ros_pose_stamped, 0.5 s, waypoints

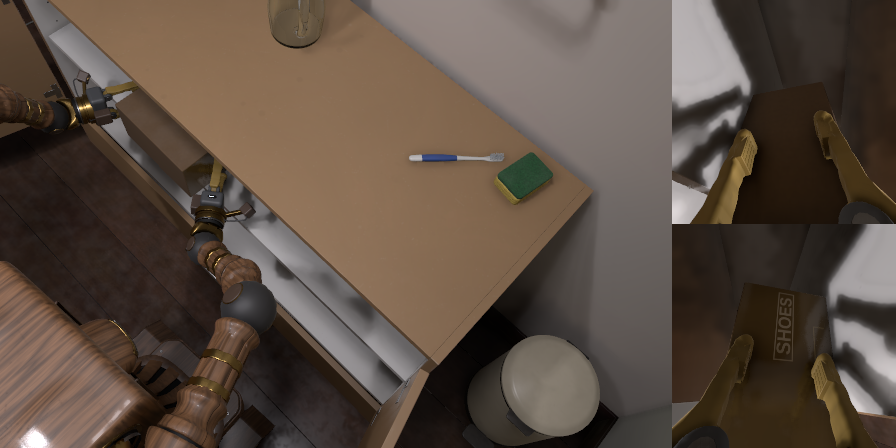R 573 197 642, 80 59 -10, -13 1 -99, 66. L 593 471 643, 91 -41 -12, 13 -1 99, 65. Camera 163 -381 1846, 36 22 -91, 64 -76 7
right_pose: {position: {x: 0.5729, y: 0.1969, z: 0.6417}, orientation: {x: -0.649, y: 0.359, z: -0.277, w: 0.612}}
right_gripper: {position: 0.0658}
left_pose: {position: {x: 0.5926, y: 0.4708, z: 0.6433}, orientation: {x: 0.619, y: 0.421, z: 0.347, w: 0.565}}
left_gripper: {position: 0.0645}

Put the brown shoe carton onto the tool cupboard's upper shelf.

right_pose: {position: {x: 0.6018, y: 0.2095, z: 0.6449}, orientation: {x: -0.650, y: 0.350, z: -0.271, w: 0.618}}
left_pose: {position: {x: 0.6284, y: 0.4506, z: 0.6426}, orientation: {x: 0.626, y: 0.410, z: 0.340, w: 0.570}}
left_gripper: {position: 0.0637}
